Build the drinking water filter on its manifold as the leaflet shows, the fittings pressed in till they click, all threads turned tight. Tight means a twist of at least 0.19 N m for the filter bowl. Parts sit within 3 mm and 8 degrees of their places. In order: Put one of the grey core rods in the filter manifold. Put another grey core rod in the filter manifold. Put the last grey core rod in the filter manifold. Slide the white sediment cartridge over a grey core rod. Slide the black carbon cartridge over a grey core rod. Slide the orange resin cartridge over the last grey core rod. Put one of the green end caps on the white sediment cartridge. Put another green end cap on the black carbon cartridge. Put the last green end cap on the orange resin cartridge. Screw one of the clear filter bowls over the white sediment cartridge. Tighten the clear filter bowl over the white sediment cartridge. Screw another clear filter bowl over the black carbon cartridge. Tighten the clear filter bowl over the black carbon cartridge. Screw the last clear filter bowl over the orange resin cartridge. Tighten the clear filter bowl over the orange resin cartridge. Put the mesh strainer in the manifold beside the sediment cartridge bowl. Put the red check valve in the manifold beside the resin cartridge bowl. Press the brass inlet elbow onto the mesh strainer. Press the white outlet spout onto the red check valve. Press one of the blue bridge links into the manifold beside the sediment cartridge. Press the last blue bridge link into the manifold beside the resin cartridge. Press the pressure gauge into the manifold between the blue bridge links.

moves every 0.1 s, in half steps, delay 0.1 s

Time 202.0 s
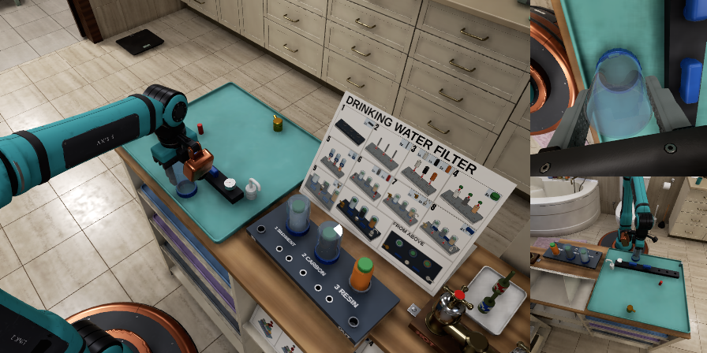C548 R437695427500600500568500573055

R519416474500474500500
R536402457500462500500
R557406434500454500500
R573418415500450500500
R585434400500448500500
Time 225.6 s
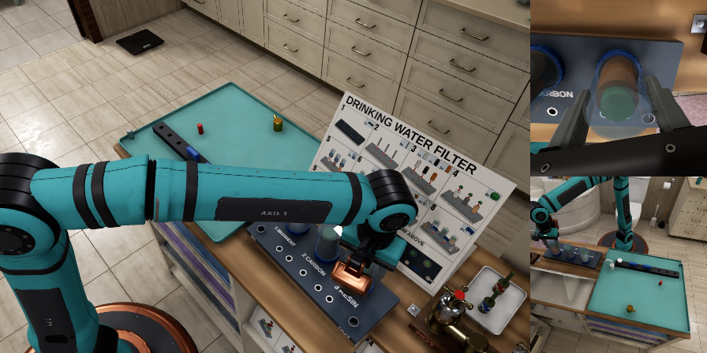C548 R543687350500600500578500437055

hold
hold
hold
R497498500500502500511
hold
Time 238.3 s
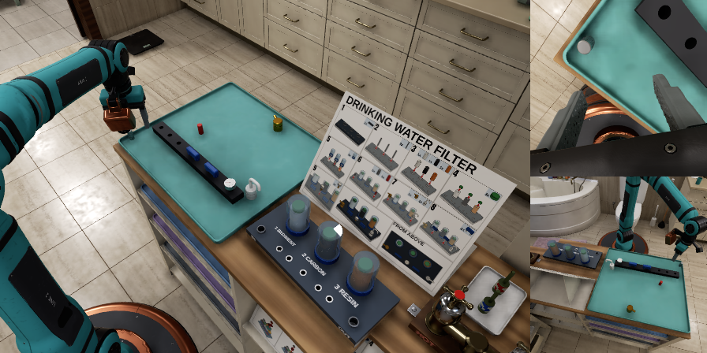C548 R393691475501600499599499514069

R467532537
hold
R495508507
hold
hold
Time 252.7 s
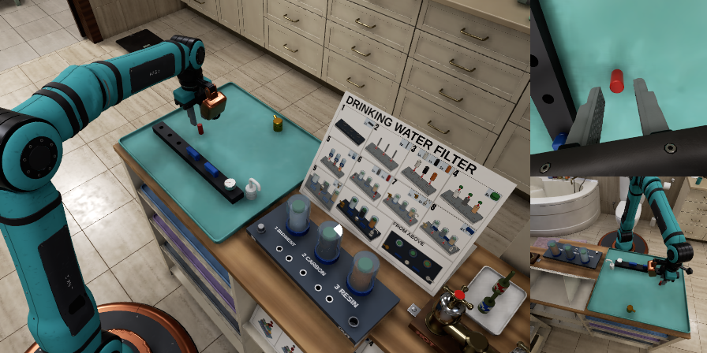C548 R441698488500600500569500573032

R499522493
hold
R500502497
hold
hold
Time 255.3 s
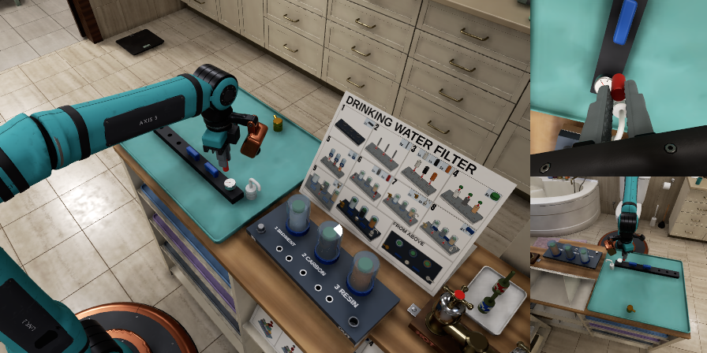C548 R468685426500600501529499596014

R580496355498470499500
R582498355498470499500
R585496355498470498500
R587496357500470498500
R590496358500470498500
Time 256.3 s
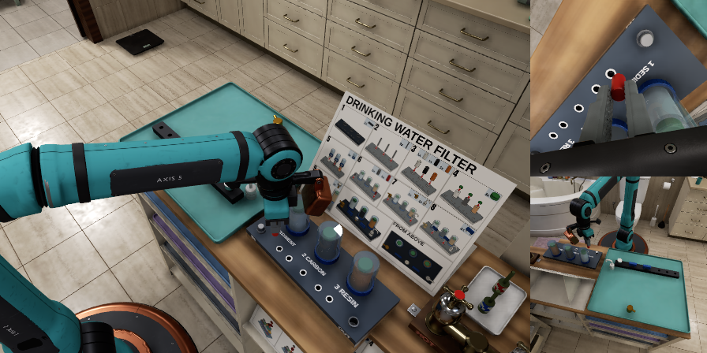C548 R500684374500600501491499600014

R601498366498470498500
R603498368498470498500
R606498369498470498500
R608500371498470500500
R607504373498470499500
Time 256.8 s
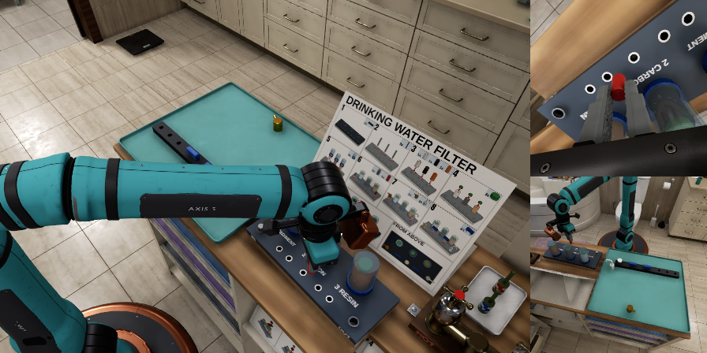C548 R519684350500600501472499596014

R600512382498472499500
R586522397498476499500
R565532423499482497500
R540542452498488499500
R520540476
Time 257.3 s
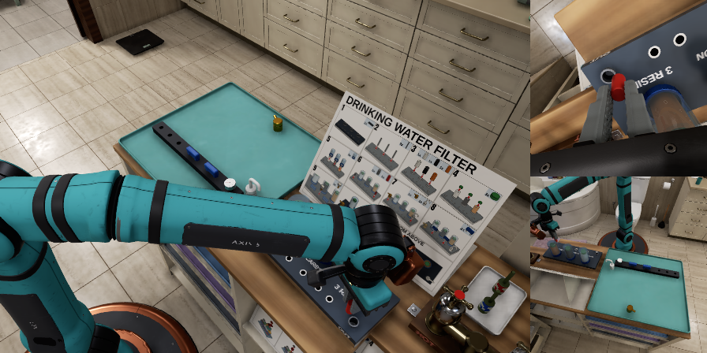C548 R535687331500600500457499590014

R507528490498496499500
hold
hold
hold
hold
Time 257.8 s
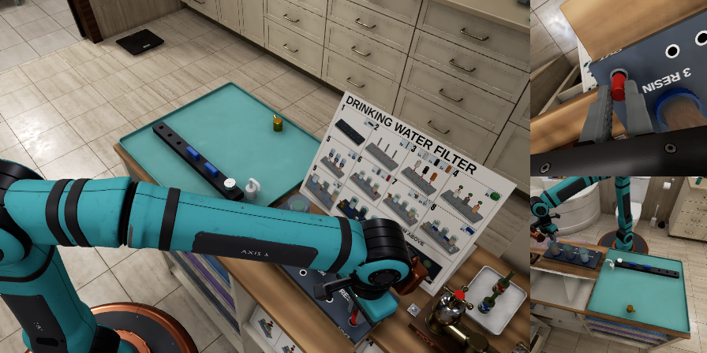C548 R537692329500600500455500589014

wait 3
R496496500
hold
hold
R496498500
R496500500
R496504500
R497508501
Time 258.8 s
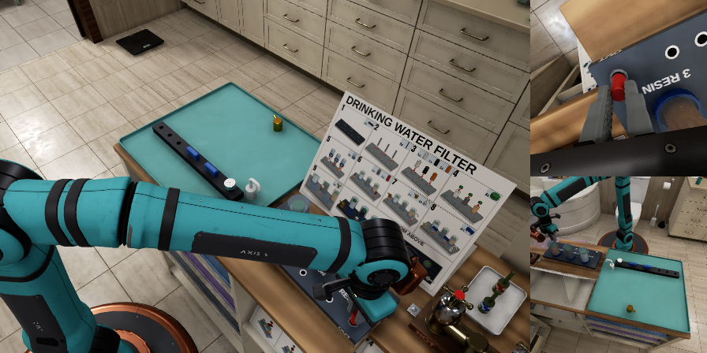C548 R537692329500600500455500589014

R497510501
R497512501
R497512501
R497512501
R497512501
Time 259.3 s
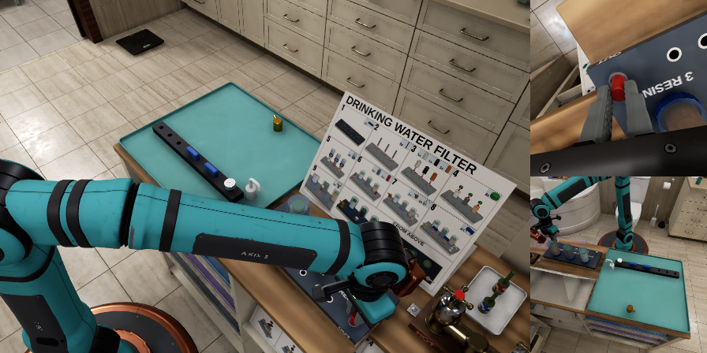C548 R537695329500600499455501589014

R497512501
R497514501
R497514501
R497514501
R497514501
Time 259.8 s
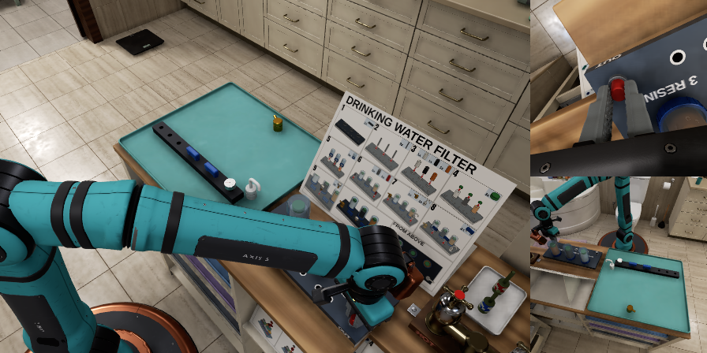C548 R537697329500600499455501589014

R497510501
hold
R497502501
hold
hold
R498498499500500500500
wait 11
R498498499500500500532
hold
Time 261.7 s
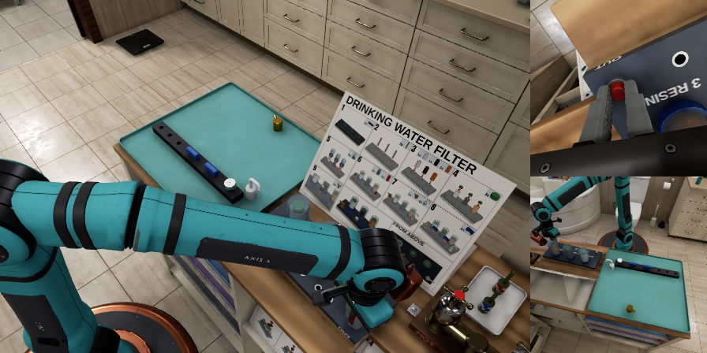C548 R537699329500600499455501589014

hold
hold
R496492500
R496472500503496499500
R497444501503492499500
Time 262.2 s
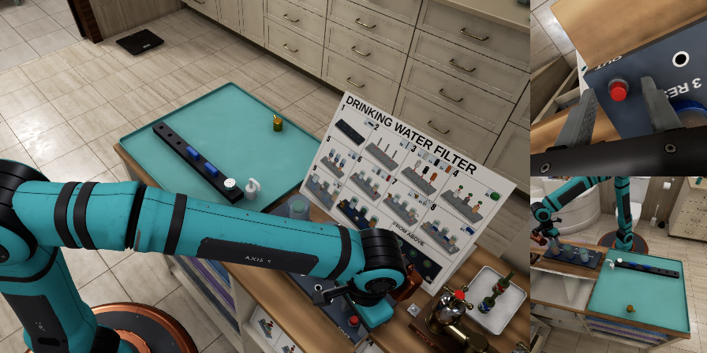C548 R537699329500600499455501589046

R495408504501484498500
R496376512500476500500
R493358526500468500500
R489352542500464500500
R482368565500464500500
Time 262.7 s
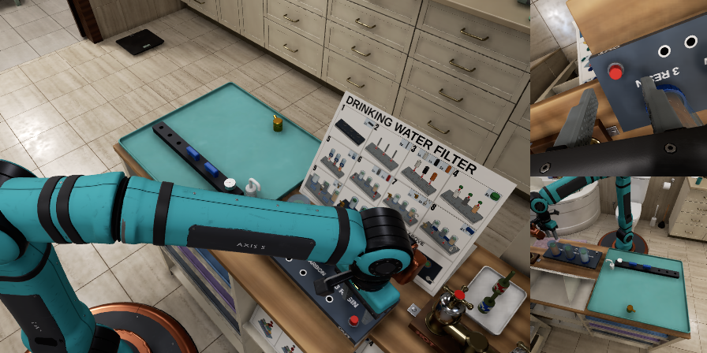C548 R537683330500600500446500584046

R477388587500464500500
R473424611500464500500
R470456630500464500500
R467486642501462501500
R466508649501462501500
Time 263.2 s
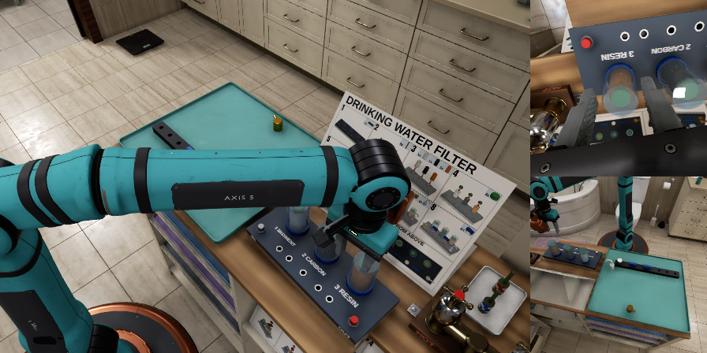C548 R533664346500600499428501569046

R464520651501462502500
R465526652502462499500
R464528653502462499500
R465530653502462499500
R465530653503462501500
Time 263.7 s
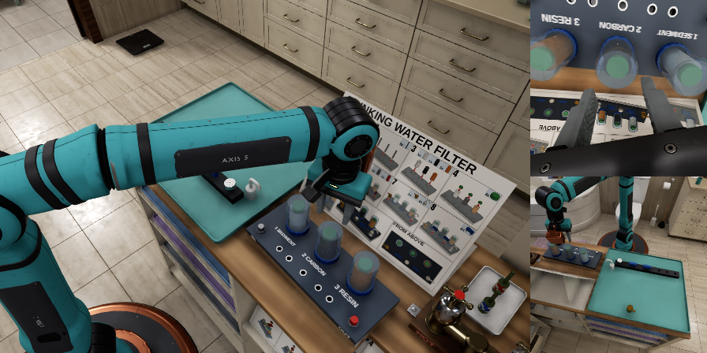C548 R527667374500600499413501549046

R465530652501462502500
R463530652503462501500
R465530653502462499500
R464530653502462499500
R466530653502462499500
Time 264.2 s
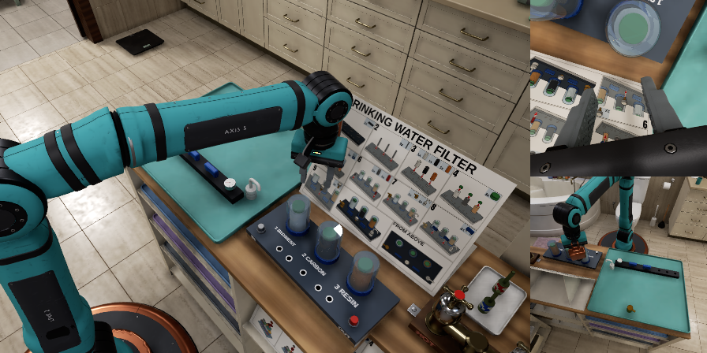C548 R521673402500600499404500527046

R465532653502462500500
R465530652502462500500
R464530653502462500500
R465530653500462502500
R466530653500462502500
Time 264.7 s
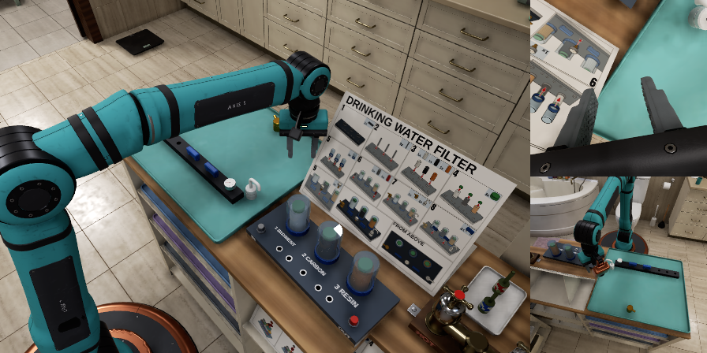C548 R515679430501600500400501502046

R464532653500462502500
R464530654502462500500
R465530653502462500500
R465532652502462500500
R466536650502462500500
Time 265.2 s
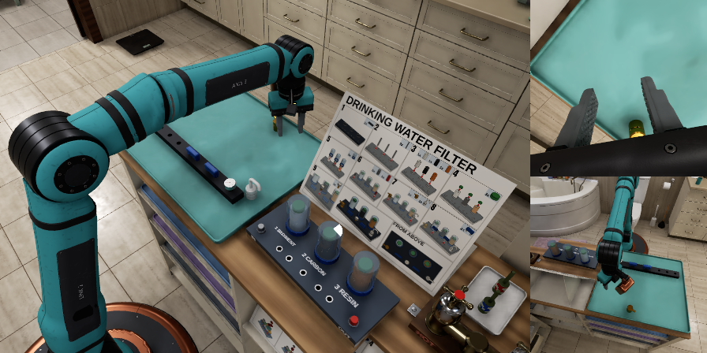C548 R509684459500600499402500478046

R466542644502464501500
R470546635502466501500
R476546606502472501500
R482544575502476501500
R488532543
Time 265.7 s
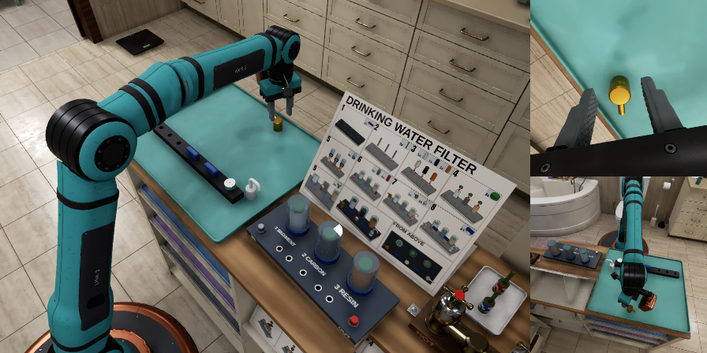C548 R504692485500600499410500456046

hold
hold
hold
hold
R499516497
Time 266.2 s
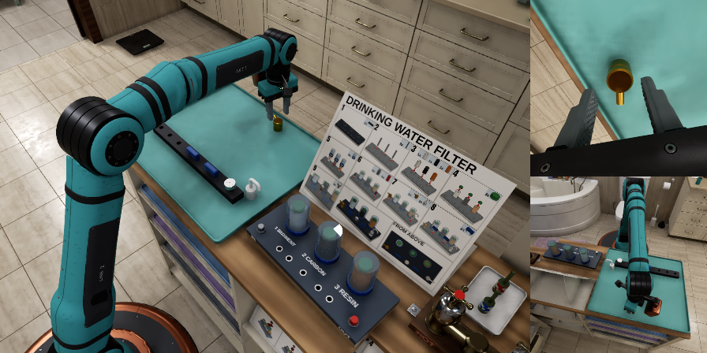C548 R502697491500600500413500450046

R498532496
R499544495
R498544496
R498530496
hold
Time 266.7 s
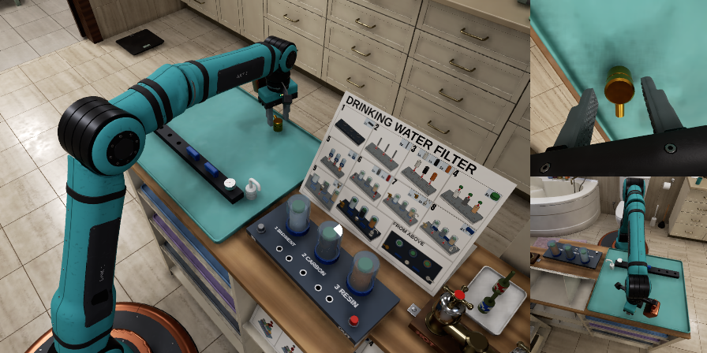C548 R502703490499600500413500450046

hold
hold
hold
R498498499501500498460
R498498499501500498460
R498498499500500500460
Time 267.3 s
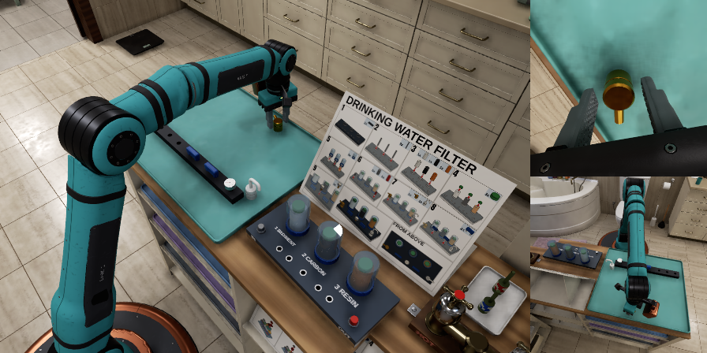C548 R502705490500600500413500450045

R499498497500500500471
R499494497
R499478493
R502460485500498500500
R506448457500494500500
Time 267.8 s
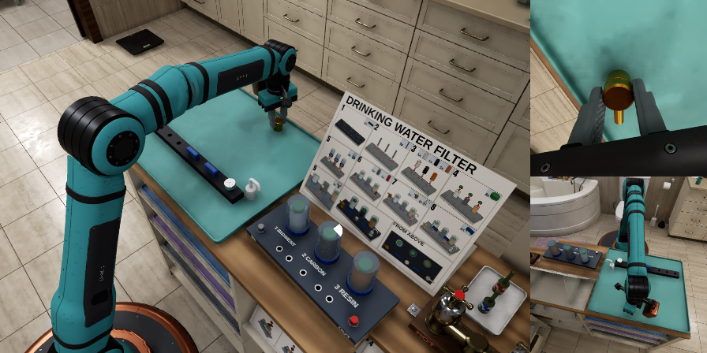C548 R502704490500600500413500450029

R510444425500490500500
R515450391500488500500
R519456367498486499500
R520464355498486499500
R521470349498486499500
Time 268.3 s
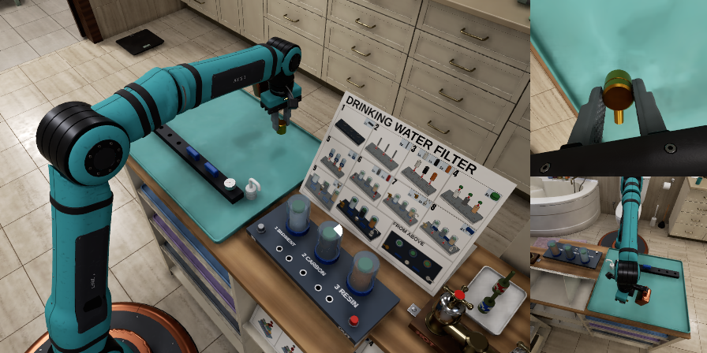C548 R505695474500600500417500445029

R516474347500486500500
R510476346500486500500
R502476345500486500500
R492476346498486499500
R482476348498486499500
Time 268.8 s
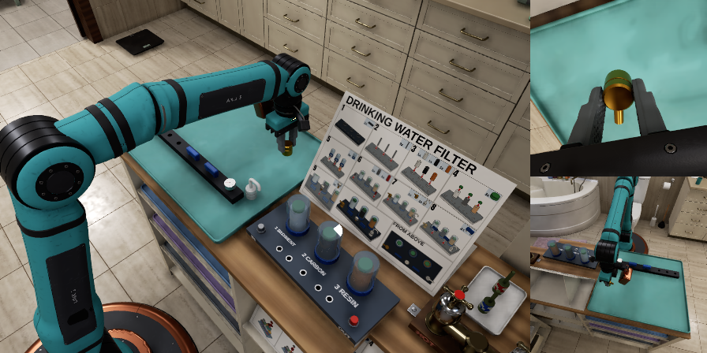C548 R508691446500600501422500437029

R474476349498484499500
R464476351497484500500
R454476353497484500500
R446478355497486500500
R441478357500486500500
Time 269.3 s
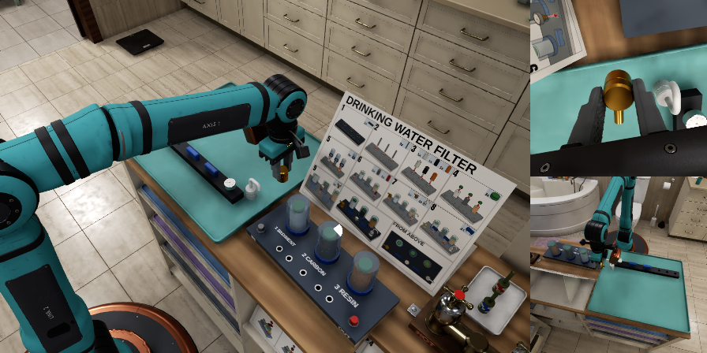C548 R502687418500600500429500430029

R438484358500486500500
R440490363500486500500
R448502382499488501500
R457514407497490500500
R470528438
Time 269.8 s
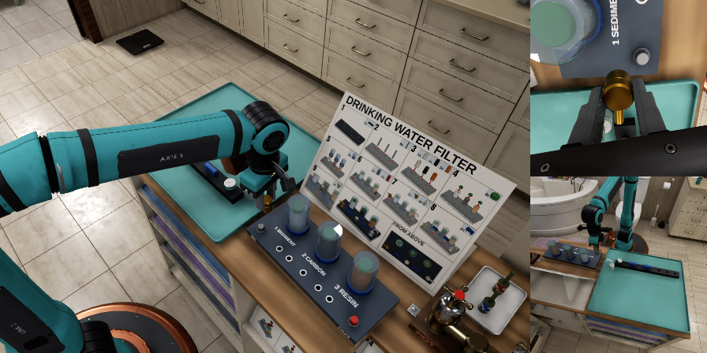C548 R492685393500600501435501424029

R482536466
R492530484500498500500
hold
hold
hold
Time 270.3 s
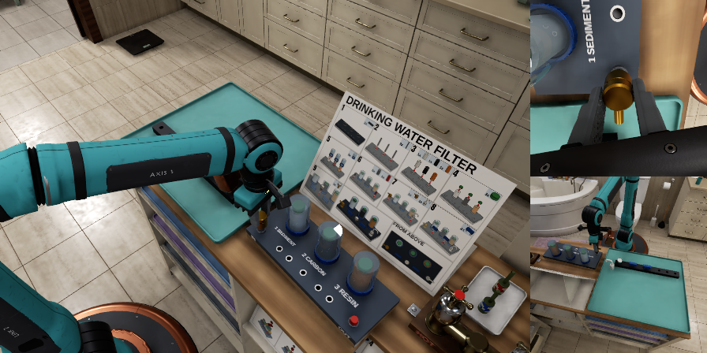C548 R489691387500600500437500422029

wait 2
R497500500
R497502500
R497506500
R497510500
R497512500
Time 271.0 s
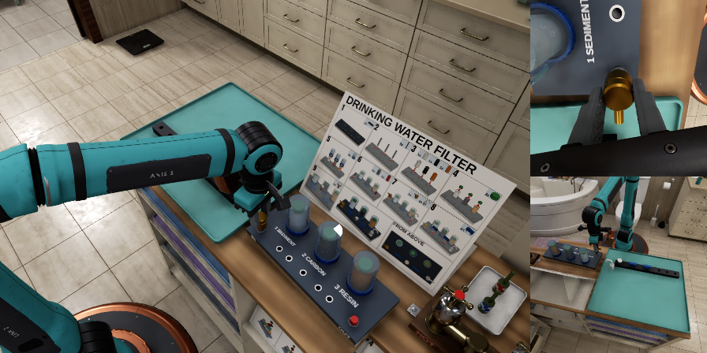C548 R489691387500600500437500422029

R497514500
R497514500
R499514498
R499514498
R499514498
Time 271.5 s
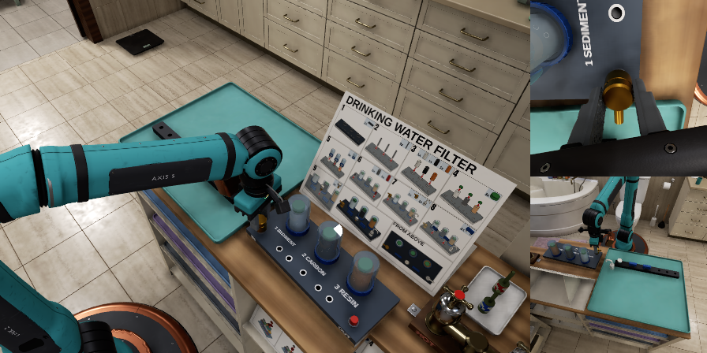C548 R489694387500600500437500422029

R497514500
R497514500
hold
hold
hold
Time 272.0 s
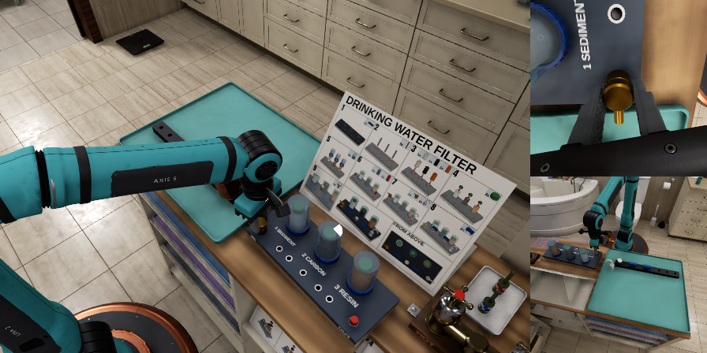C548 R489697387500600500437500422029

R499508498
R499512498
R499518498
R497522500
R497522500
hold
R497520500
hold
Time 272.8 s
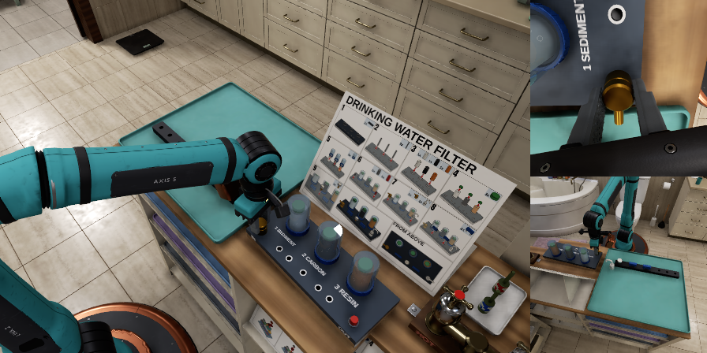C548 R489698387501600500437500422029

hold
R497512500
R497506500
R497500500
R497496500
R497494500
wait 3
R497494500500500500517
hold
hold
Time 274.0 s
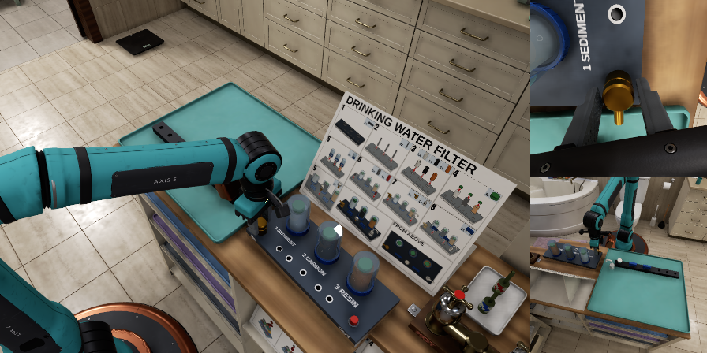C548 R489697387501600500437500422046

hold
R499486498
R499464498
R496444508500498500500
R494434521500494500500
R488436548500488500500
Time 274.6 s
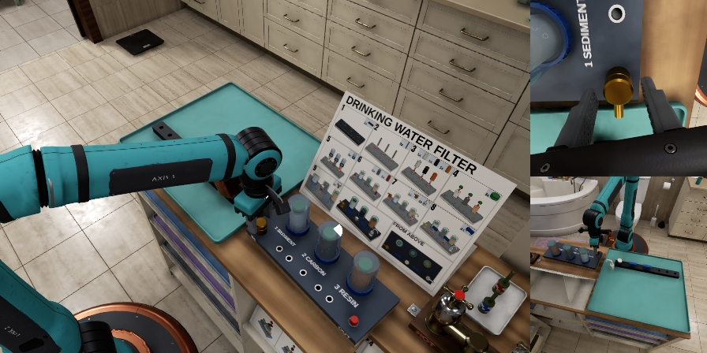C548 R489694387500600500437500422046

R482444581500482500500
R476454610500478500500
R473464629500476500500
R472476631501478502500
R473488624501478502500
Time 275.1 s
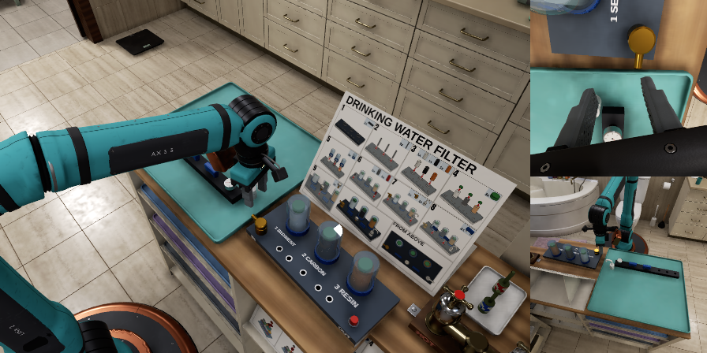C548 R486684402500600500446500416046

R478502602501482502500
R482516574502486499500
R488520545502490499500
hold
R497508508
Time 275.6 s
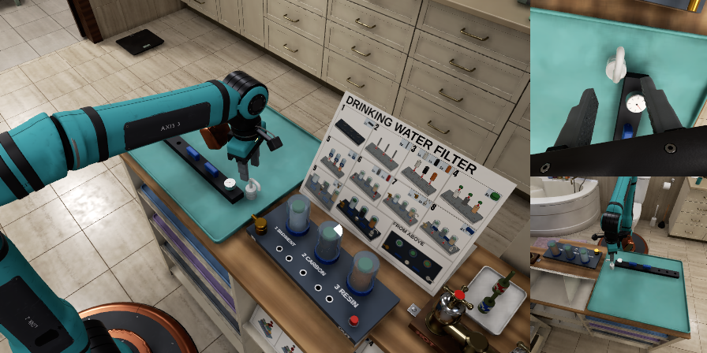C548 R483684420500600499456500410046

hold
hold
hold
R497498499
R497508499
R497526499
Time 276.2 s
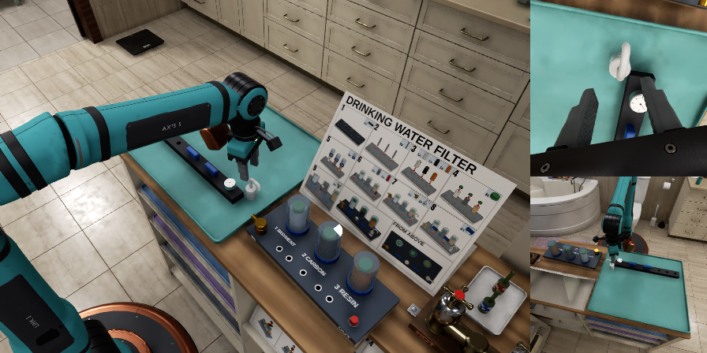C548 R482686421500600500457500410046

R497546499
R499560498
R498568496
R498572496
R498568496
